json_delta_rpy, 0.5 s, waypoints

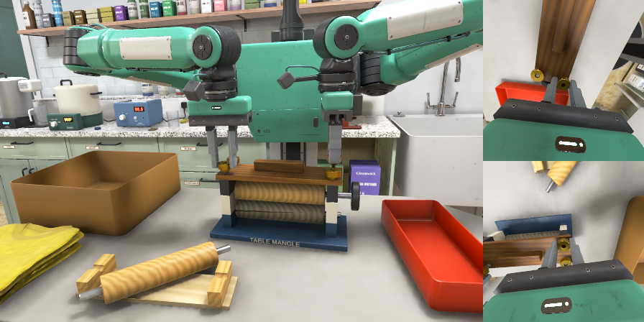R 545 -117 154, -1 0 -100, -2 -100 0, 25. L 511 91 157, -1 0 -100, -100 1 1, 25. Base. Camera 1138 31 334, -94 -18 -29, -17 98 -5

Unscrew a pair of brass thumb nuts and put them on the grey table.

{"right": {"position": {"x": -1.3, "y": 0.7, "z": 2.5}, "rotation": {"roll": 0.3, "pitch": -0.1, "yaw": 56.5}, "grip": 0.19}, "left": {"position": {"x": 0.0, "y": 0.3, "z": 0.1}, "rotation": {"roll": 0.0, "pitch": -0.1, "yaw": 0.0}, "grip": 0.19}, "base": {"forward": -0.2, "left": -0.2, "turn_left": 0.0}}
